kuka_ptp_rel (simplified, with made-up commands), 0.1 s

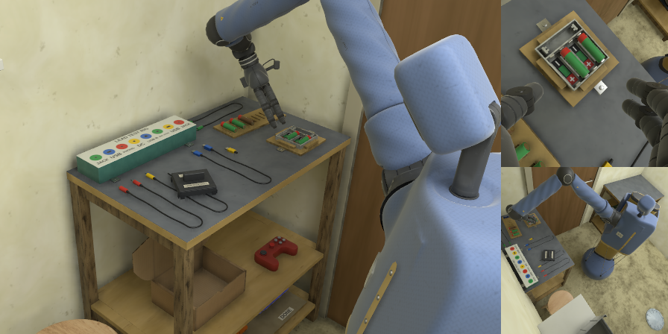R joints -33 139 -24 81 -71 54 -28, 458 -884 100, -50 3 -87, -27 95 18, 104, tips 0 -64 176, 15 62 178, -15 62 178. Torso joints 531. Base. Camera 257 765 858, 14 -86 -50, -98 -19 6

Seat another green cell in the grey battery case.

PTP_REL {A1 -2.05, A2 1.31, A3 0.20, A4 -0.60, A5 0.61, A6 -1.02, A7 -2.33}
GRIP(103.9)
